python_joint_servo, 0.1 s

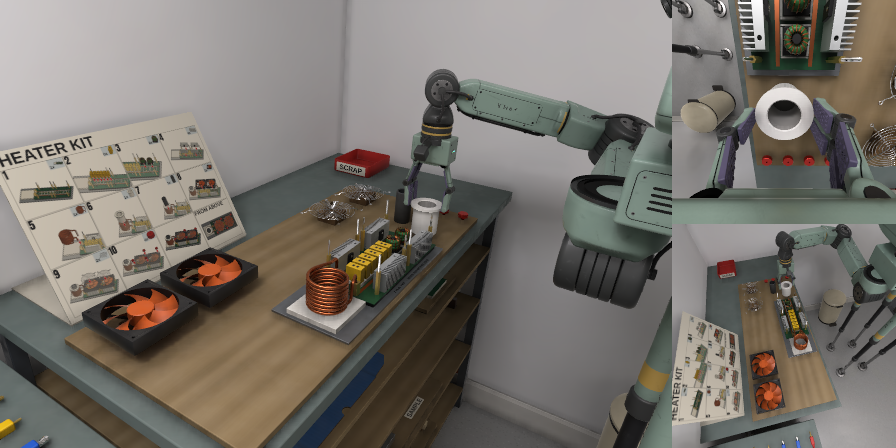R joints 89 102 -74 110 -72 101 -68, 598 -237 105, 0 0 -100, 100 3 0, 70. Torso joints 618. Base. Camera 203 724 514, 50 -75 -42, -82 -57 4
arm.servo_j([1.561, 1.786, -1.283, 1.918, -1.264, 1.760, -1.186])
arm.gripper.move(0.070)
torso.move(0.618)
base.move(0.000, 0.000, 0.000)

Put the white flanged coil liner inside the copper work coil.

arm.servo_j([1.538, 1.838, -1.226, 1.893, -1.199, 1.801, -1.160])
arm.gripper.move(0.060)
